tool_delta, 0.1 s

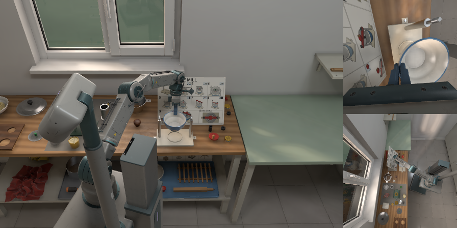R 40 1123 1273, -1 98 -21, -1 -21 -98, 3. Base. Camera 1272, 1 67 75, 100 -1 0

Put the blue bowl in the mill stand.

R500500503500500500497 B500500500
